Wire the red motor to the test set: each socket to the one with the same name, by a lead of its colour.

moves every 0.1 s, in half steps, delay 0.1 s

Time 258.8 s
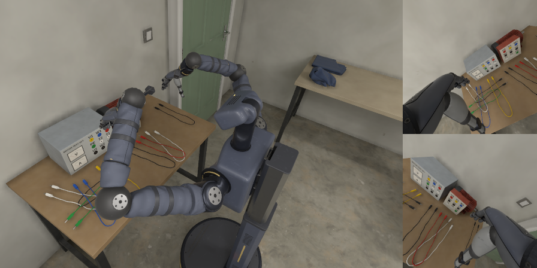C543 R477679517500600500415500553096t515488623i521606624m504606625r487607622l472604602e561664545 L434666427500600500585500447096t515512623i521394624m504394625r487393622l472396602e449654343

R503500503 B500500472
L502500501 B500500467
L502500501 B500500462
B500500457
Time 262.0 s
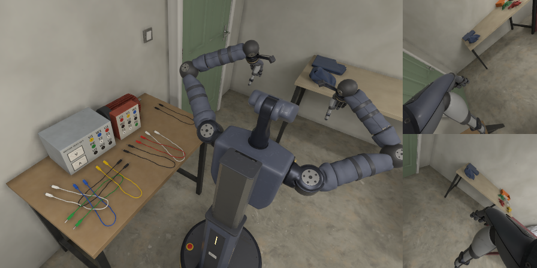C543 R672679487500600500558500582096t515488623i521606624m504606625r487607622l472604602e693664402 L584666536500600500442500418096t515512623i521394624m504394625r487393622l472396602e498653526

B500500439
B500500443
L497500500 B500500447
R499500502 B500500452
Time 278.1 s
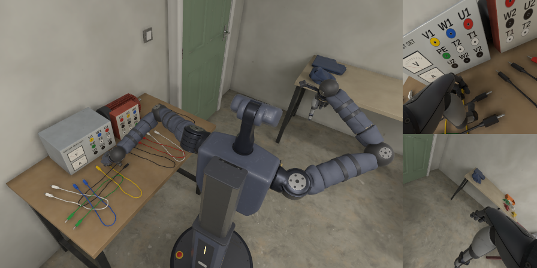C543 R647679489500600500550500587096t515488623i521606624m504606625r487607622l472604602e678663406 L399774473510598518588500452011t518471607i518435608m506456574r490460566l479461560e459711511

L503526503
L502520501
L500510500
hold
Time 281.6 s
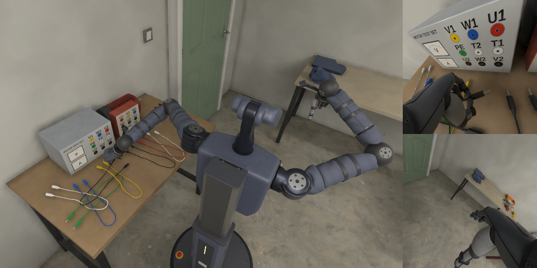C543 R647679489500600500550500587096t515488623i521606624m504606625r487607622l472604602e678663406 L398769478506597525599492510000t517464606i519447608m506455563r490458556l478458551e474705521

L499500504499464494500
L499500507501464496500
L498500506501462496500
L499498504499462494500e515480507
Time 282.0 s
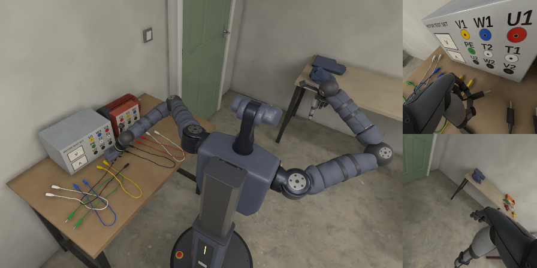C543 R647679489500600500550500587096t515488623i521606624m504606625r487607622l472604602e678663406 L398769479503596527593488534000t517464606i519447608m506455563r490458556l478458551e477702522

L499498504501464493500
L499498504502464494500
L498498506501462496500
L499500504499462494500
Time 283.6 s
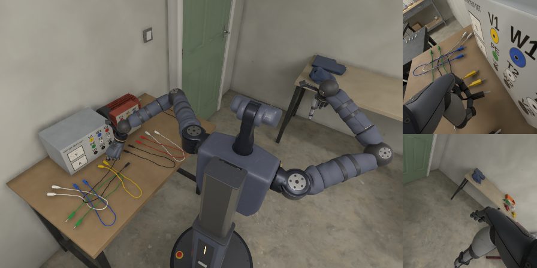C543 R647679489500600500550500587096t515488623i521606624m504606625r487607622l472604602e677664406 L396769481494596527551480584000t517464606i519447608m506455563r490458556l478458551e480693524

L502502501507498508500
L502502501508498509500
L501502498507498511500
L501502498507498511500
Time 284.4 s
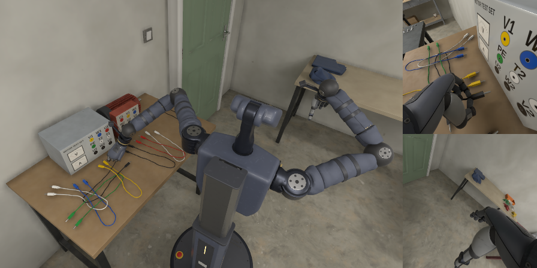C543 R647679489500600500550500587096t515488623i521606624m504606625r487607622l472604602e677664406 L396770481481591536551478583000t517464606i519447608m506455563r490458556l478458551e482693525

L500500500500500503500
hold
hold
L492500507
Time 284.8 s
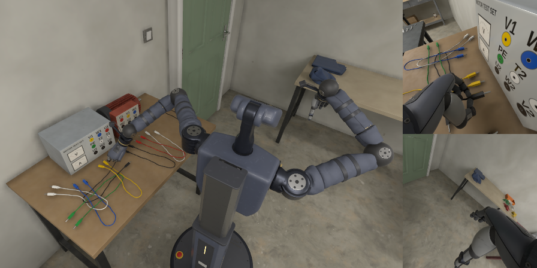C543 R647679489500600500550500587096t515488623i521606624m504606625r487607622l472604602e677664406 L396770481479591536551479583000t517464606i519447608m506455563r490458556l478458551e483693525

L483500515
L474500520
L470500522
L472500522
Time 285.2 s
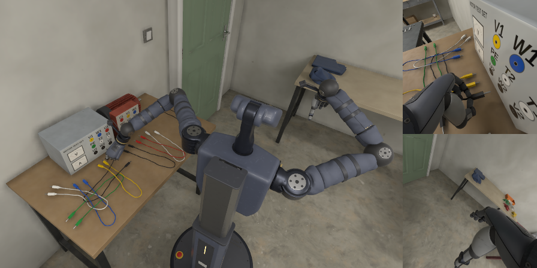C543 R647679489500600500550500587096t515488623i521606624m504606625r487607622l472604602e677664406 L392770485480591536552479583000t517464606i519447608m506455563r490458556l478458551e481693524

L477500520
L482500513
L488500508
L493500505
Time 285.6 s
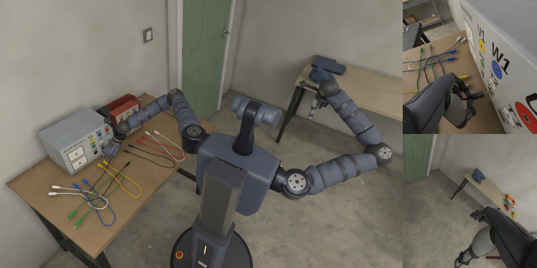C543 R647679489500600500550500587096t515488623i521606624m504606625r487607622l472604602e677664406 L387770488480591536551479583000t517463606i519447608m506455563r490458556l478458551e478693523

Lt502493497i502507496r500499500
Lt502492496i502508495
Lt502491496i501510495
Lt502489495i500512493
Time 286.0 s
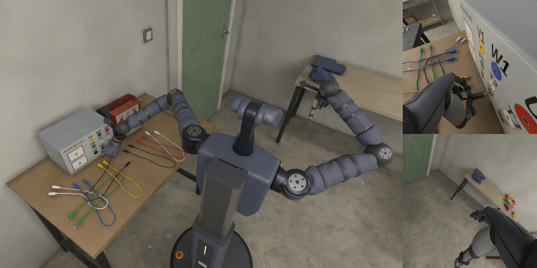C543 R647679488500600500549500587096t515488623i521606624m504606625r487607622l472604602e677664406 L387770488479591536551479583000t517463605i522446608m506455563r490457556l478458551e478693523

L503500503t502488494i499513492
L508500499t503488494i500514491
L516500490t503488494
L524500483t502492496i501510494
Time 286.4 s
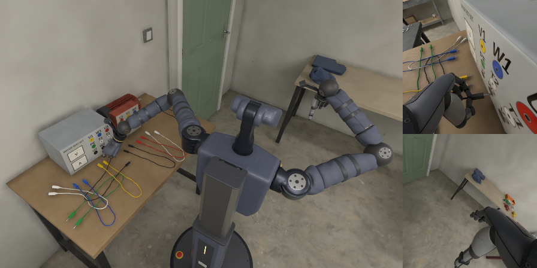C543 R647679489500600500550500587096t515488623i521606624m504606625r487607622l472604602e677664406 L389770487479591536552479583000t516462605i519447608m506455563r490457556l478458551e479693524

L528498478t502495498i501507496
L528498478
L525500482
L521502486
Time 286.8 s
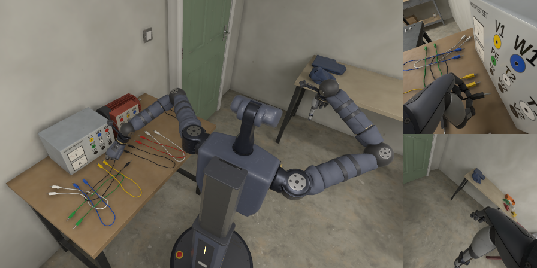C543 R647679489500600500550500587096t515488623i521606624m504606625r487607622l472604602e677664406 L394770483479591536552479583000t516463605i519447608m506455563r490457556l478458551e481692524

L514500488
L509498492
L505498497
hold
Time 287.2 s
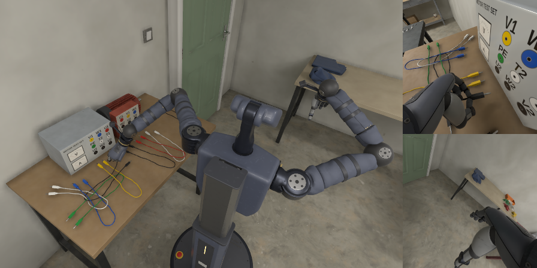C543 R647679489500600500550500587096t515488623i521606624m504606625r487607622l472604602e677664406 L397770481479591536552479583000t516463605i519447608m506455563r490457556l478458551e483693525

hold
L489500504
L478500511
L471500517
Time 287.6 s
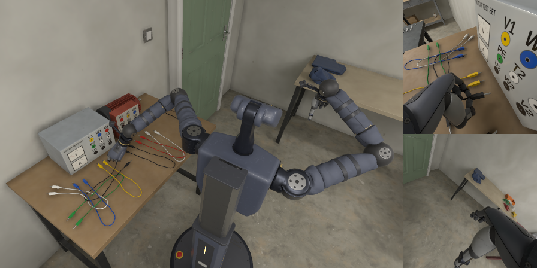C543 R647679489500600500550500587096t515488623i521606624m504606625r487607622l472604602e677664406 L395770482480591536552479583000t516463605i519447608m506455563r490457556l478458551e482692524

L467498519
L468498521
L473500517
L480500512
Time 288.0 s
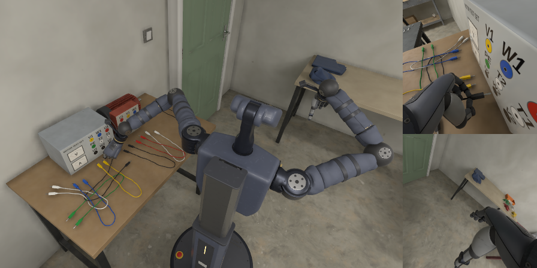C543 R647679489500600500550500587096t515488623i521606624m504606625r487607622l472604602e677664406 L389770486480591536552479583000t516463605i519447608m506455563r490457556l478458551e479692524

L487498510
hold
L497500503
Lt503492497i502509495
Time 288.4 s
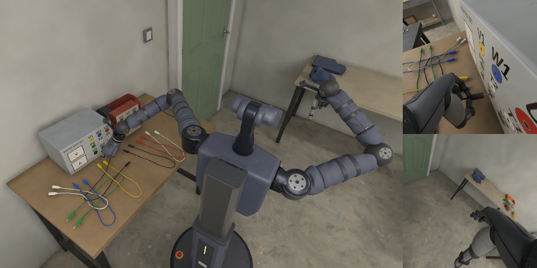C543 R648679488500600500550500587096t515488623i521606624m504606625r487607622l472604602e677664406 L387769487479591536551479583000t516463605i519447608m506455563r490457556l478458551e478693523

Lt503491496i502510493
Lt503489495i502512492
L504500501t503488494i501514491
L511500496t503487494i501514491
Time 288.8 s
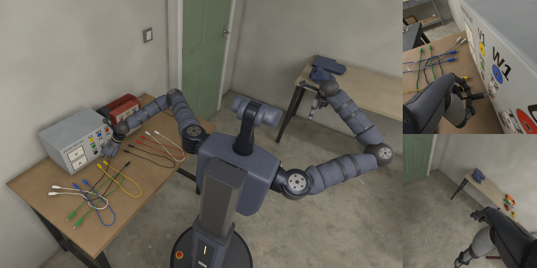C543 R647679488500600500550500587096t515488623i521606624m504606625r487607622l472604602e677664406 L387769487479591536551479583000t516462605i520447608m506455563r490457556l478458551e478693523

L520500488t503489495i502512492
L525500482t502493498i501508495
L528498478t502495498i501507496
L528500478
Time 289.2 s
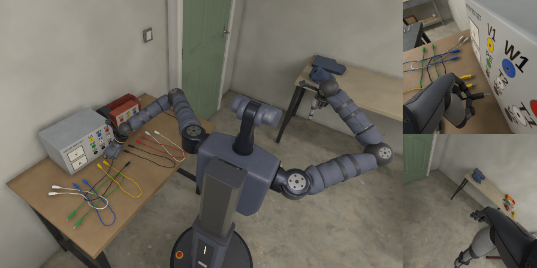C543 R647679489500600500550500587096t515488623i521606624m504606625r487607622l472604602e677664406 L392769484479591536552479583000t516462605i519447609m506455563r490457556l478458551e480692524

L524500483
L518500487
L513500490
L509500492
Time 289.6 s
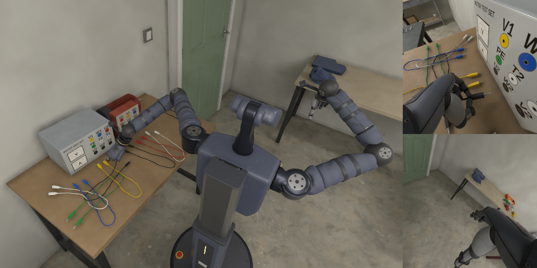C543 R647679489500600500550500587096t515488623i521606624m504606625r487607622l472604602e677664406 L396770481479591536552479583000t516463605i519447609m506455563r490457556l478458551e482692524

L504500495
hold
hold
L492500507500496497500
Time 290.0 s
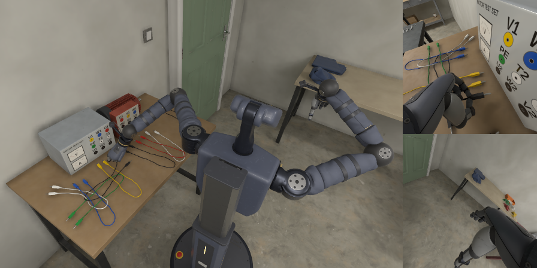C543 R647679489500600500550500587096t515488623i521606624m504606625r487607622l472604602e677664406 L396770481480591536552479583000t516463605i519447609m506455563r490457556l478458551e482692524

L483500517499492494500
L476500524498490493500
L472500526496488492500e484492495
L471500523497492495500
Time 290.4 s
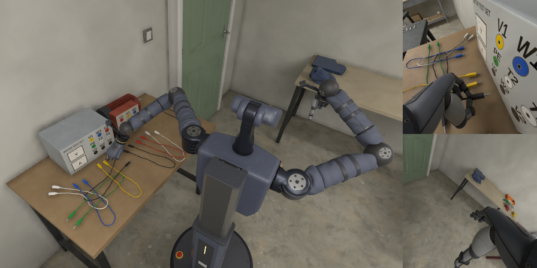C543 R647679489500600500550500587096t515488623i521606624m504606625r487607622l472604602e677664406 L393770484481592534546478586000t516463605i519447609m506455563r490457556l478458551e480691524

L474500520497496497500
L479500517
L484498513
L492498507502500501500
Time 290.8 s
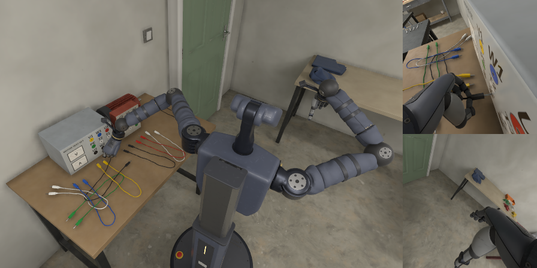C543 R647679489500600500549500587096t515488623i521606624m504606625r487607622l472604602e678663406 L387770488482593531542479588000t515463605i519447609m506455563r490457556l478458551e477692523

Lt503493498i502508495
Lt503492497i502510494
Lt504491496i502511493
Lt504489495i501513492
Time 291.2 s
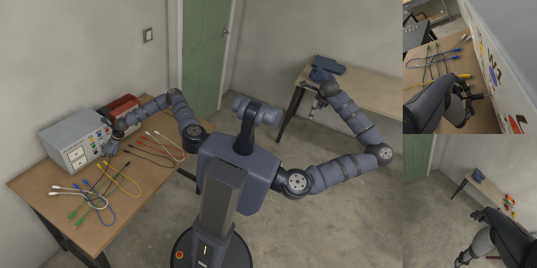C543 R648679488500600500550500587096t515488623i521606624m504606625r487607622l472604602e678663406 L387770488482593532542478588000t515462605i520446609m506455563r490457556l478458551e477692523

L500500503t504488494i502514490
L507500498t504487494i502515490
L516500490
L524500483t503490495i502512492
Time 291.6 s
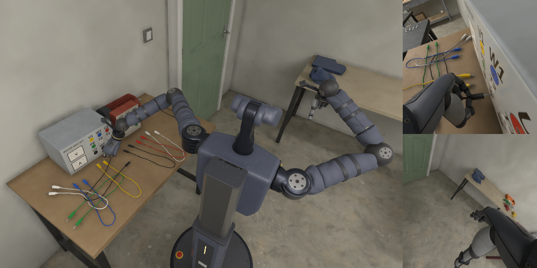C543 R647679489500600500550500587096t515488623i521606624m504606625r487607622l472604602e678663406 L389770487482593532543478588000t516461605i519447609m506455563r490457556l478458551e478691523

L526500480t503494498i501508495r500499499
L528500478t503495498i501507495
L525500482
L523500485
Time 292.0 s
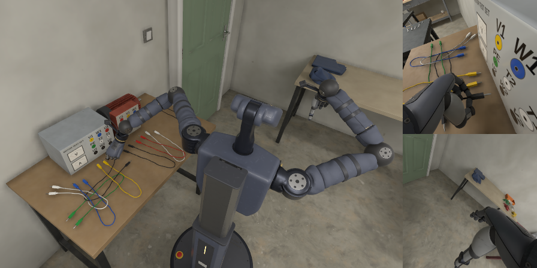C543 R647679489500600500550500587096t515488623i521606624m504606625r487607622l472604602e678663406 L394770484482593532543478588000t516462605i520446609m506455563r490457555l478458550e480690524

L516500490
L509500492
L504500495
L503500497
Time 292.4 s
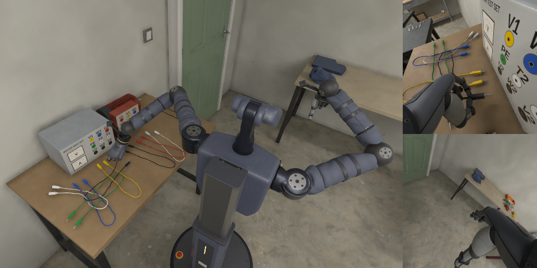C543 R647679489500600500550500587096t515488623i521606624m504606625r487607622l472604602e678663406 L397770482482593532543478588000t517462605i521446609m506455563r490457555l478458550e481689524

hold
hold
L507488498498502499500
L517476498496504499500t502491496i500511493r500500501l500500501
L538474494492506501500t502490496
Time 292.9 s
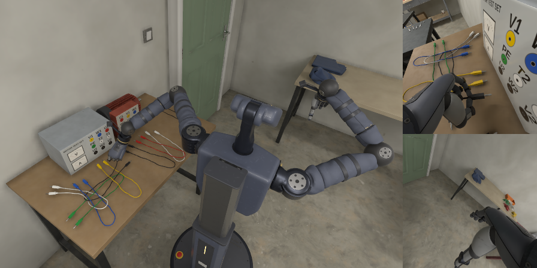C543 R647679489500600500550500587096t515488623i521606624m504606625r487607622l472604602e678663406 L397769481482593532543478588000t517462605i521446609m506455563r490457555l478458550e482689524

L559480491489508501500i500512492
L575488486486510502500
L584496485486512502500r500500499e579494510
L588498483486512502500t503490495i501512492e585492506
